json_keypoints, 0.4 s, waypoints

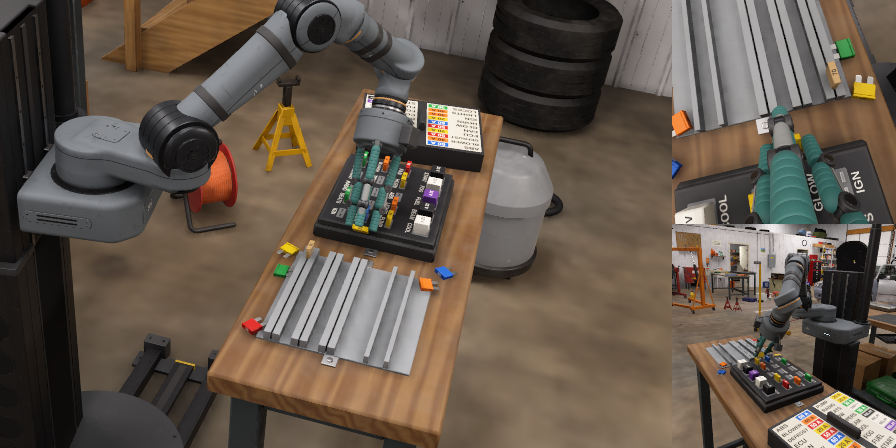R 528 45 65, -10 -61 -79, -92 -25 31, 35. Base. Camera 499 -1274 927, -1 83 -55, 99 8 11
{"arm": {"points": [540.3, 118.3, 158.9, 553.5, 51.7, 56.2, 503.1, 38.3, 73.1]}, "base": [0.0, 0.0, 0.000]}

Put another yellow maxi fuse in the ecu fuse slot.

{"arm": {"points": [542.0, 121.9, 178.9, 555.6, 70.0, 68.5, 508.0, 55.2, 81.6]}, "base": [0.0, 0.1, 0.000]}
